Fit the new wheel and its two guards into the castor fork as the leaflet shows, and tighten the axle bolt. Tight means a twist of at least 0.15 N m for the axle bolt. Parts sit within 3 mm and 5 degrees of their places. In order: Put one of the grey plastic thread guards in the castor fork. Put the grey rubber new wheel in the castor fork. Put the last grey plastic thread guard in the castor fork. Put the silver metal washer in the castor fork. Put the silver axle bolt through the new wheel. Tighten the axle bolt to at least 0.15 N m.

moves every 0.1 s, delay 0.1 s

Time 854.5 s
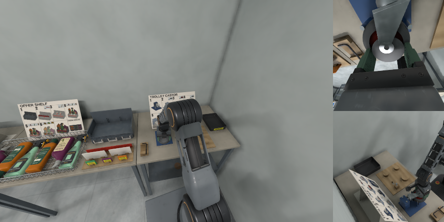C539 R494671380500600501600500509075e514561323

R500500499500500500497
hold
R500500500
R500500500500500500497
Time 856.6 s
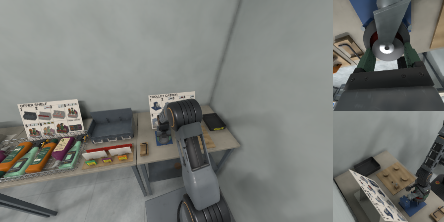C539 R494671380500600501600500509071e514561323

R500500503
R500500503
R500500503
R500500503
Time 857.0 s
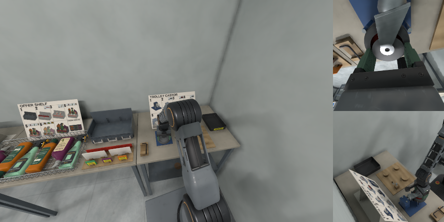C539 R494671381500600501600500509071e514562323

R500500502
R500499502
R499499503
R499500503
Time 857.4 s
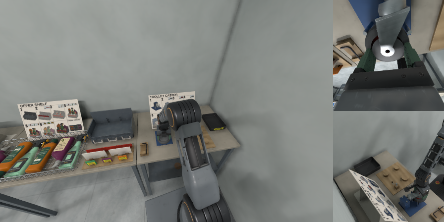C539 R494671382500600501600500509071e514562324

R500500502
R500500501
R500500501
R500500501
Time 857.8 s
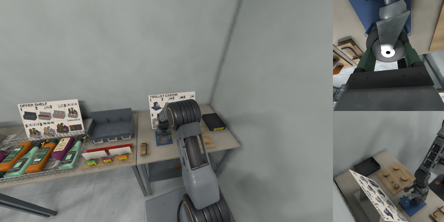C539 R494671383500600501600500509071e513563324

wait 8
R500500500500500500509
hold
hold
hold
hold
hold
hold
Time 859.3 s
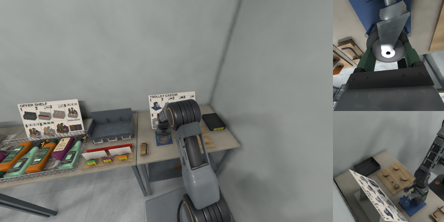C539 R494671383500600501600500509071e513563324

hold
hold
hold
R500497500
R501493500
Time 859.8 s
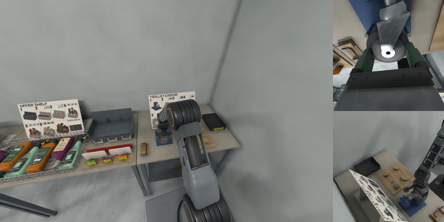C539 R494671383500600501600500509080e513563324

R501491500
R501491500499500500500
R501491500
R502492500
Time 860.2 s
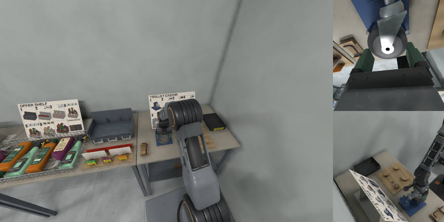C539 R494667383500600500600500509080e514561323

R501495500
R500498500
hold
hold
R506500503500493500497
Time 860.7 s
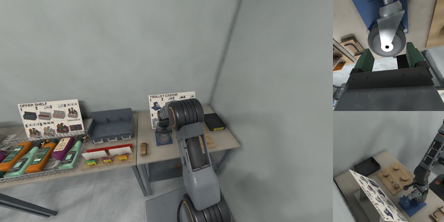C539 R494665383500600500600500509080e515560322

R512500506500486500496
R515500507500484500500
R515500507500485500500
R514500507500484500497
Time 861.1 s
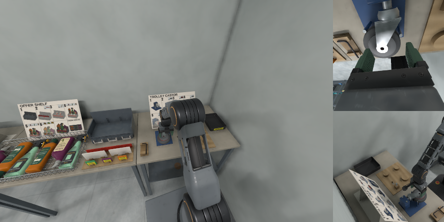C539 R498665385500600500597500525076e516561323

R515500507500484500500
R515501507500485500497
R516501508500485500500
R516501508500484500497
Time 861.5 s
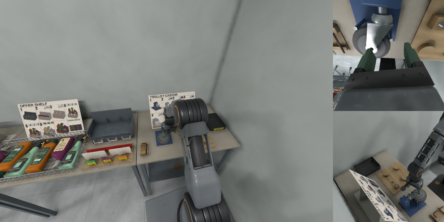C539 R504665388500600500590500544070e519562325

R516500508500484500500
R516500508500484499497
R516500508500484499500
R517501508500484500497
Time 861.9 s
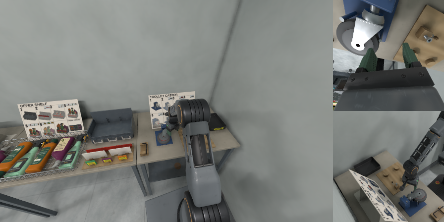C539 R511665392500600499577501564064e522563327

R517501508500483500500
R517500508501483500497
R517501508500483500500
R519501509500483500497
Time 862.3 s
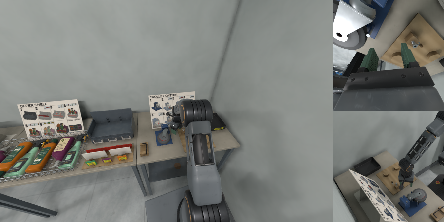C539 R519666395500600500555500583058e525564328

R520501510500482500500
R521502510500482500497
R521503510500481500500
R522504510500481500497
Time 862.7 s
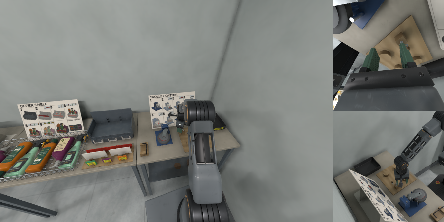C539 R527666400500600499531501595052e529567331

R521504510501482500500
R520505509501482500497
R518505509500483500500
R515505508500485499497
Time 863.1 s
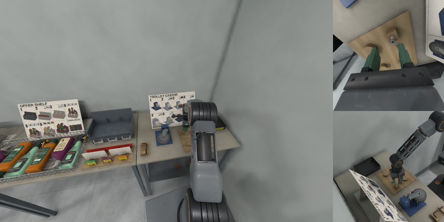C539 R536668404500600500504500600046e534571334

R513506507500486499500
R511508505500487500497
R510510505500488500500
R508511505501490500497
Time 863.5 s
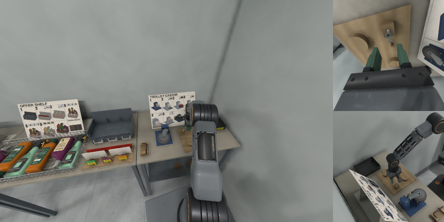C539 R542671407500600499482501598040e536575337

R506512504501491500500
R504513502500493500497
R503513501500496500500
R501513501500498500497
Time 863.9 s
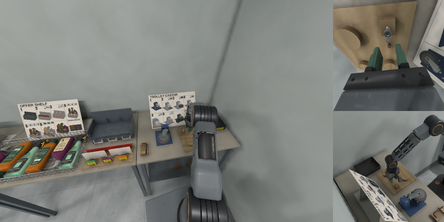C539 R545676409500600500469500595034e538579339

R500512501
R500512500500500500497
R500512499
R500512499
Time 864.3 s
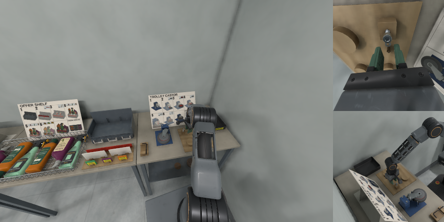C539 R545682409500600500467500594028e538582341

R499511500
R499508500
hold
R500500500500500500497
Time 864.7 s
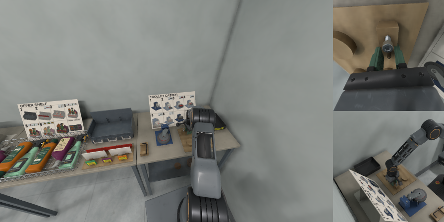C539 R545686409500600500467500594028e538585342

hold
hold
hold
hold
hold
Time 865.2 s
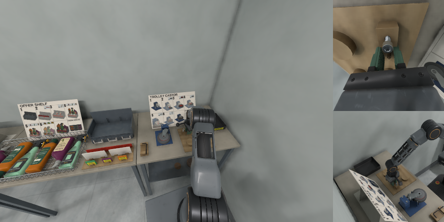C539 R545686409500600500467500594025e538585342

hold
R500500499500500500497
R500501499
R500502500
R500503500
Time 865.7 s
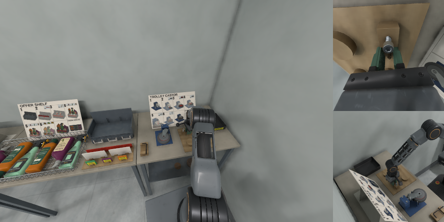C539 R545686409500600500467500594022e538585342

R500503500500501500500
R500503499
hold
R499501500
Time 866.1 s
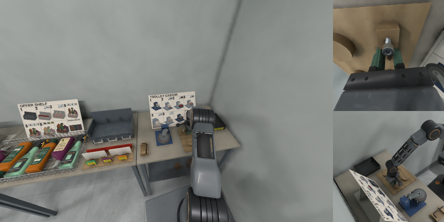C539 R545688409500600500468500595022e538585343

R499501500
R500501500
hold
hold
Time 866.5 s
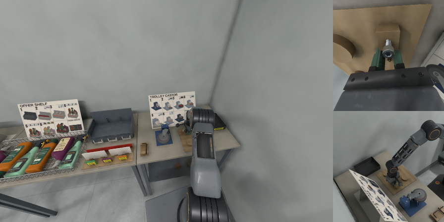C539 R545688409500600500468500595022e538586343

R500501500
hold
hold
R500501500
hold
hold
R500500500
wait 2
